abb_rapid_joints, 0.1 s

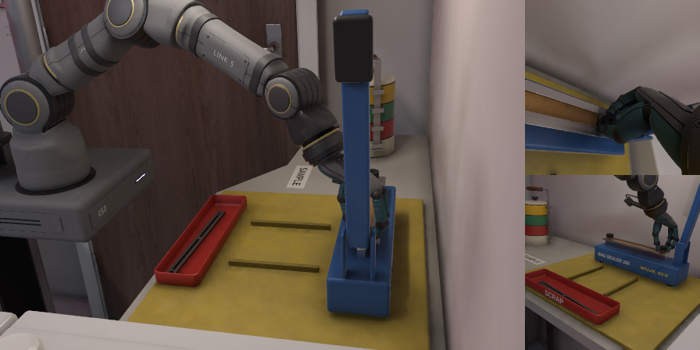R joints -6 52 -29 69 23 30 3, 657 -134 112, -2 2 -100, 90 -44 -2, 16, tips 13 26 103, 18 55 104, 3 54 104. Torso joints 523. Base. Camera 716 -824 491, -26 89 -39, 97 25 -7
MoveAbsJ [-5.6,51.9,-29.0,68.5,23.3,29.9,3.1], vmax, fine, tool0;
g_MoveTo 16.4;
Set_thumb [12.6,25.5,103.4];
Set_index [17.8,54.9,104.3];
Set_middle [2.6,54.2,104.0];
Set_torso [523.5];
Set_base [0.0,0.0,0.0];

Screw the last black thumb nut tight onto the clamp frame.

MoveAbsJ [-18.0,66.4,-52.5,54.8,19.9,49.5,50.2], vmax, fine, tool0;
g_MoveTo 2.0;
Set_thumb [16.6,51.9,91.9];
Set_index [17.2,36.8,97.8];
Set_middle [4.1,44.6,101.0];
Set_base [-0.1,0.0,0.0];
